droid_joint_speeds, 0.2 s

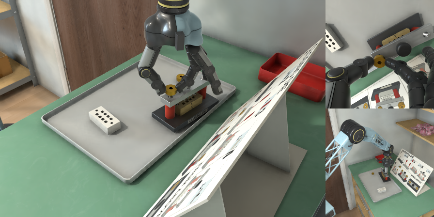R joints 15 44 14 90 -13 48 -26, 796 -76 112, 0 -1 -100, 87 50 -1, 21, tips 0 -24 175, 30 94 176, 0 20 177, -30 98 175. Torso joints 517. Camera 968 -665 538, -24 74 -63, 95 31 0

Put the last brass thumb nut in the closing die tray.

[0.00, 0.00, 0.00, 0.00, 0.00, 0.00, 0.00, 0.96, 0.000, 0.000, 0.000, 0.000, 0.000, 0.000, 0.000, 0.000, 0.000, 0.000, 0.000, 0.000, 0.000]
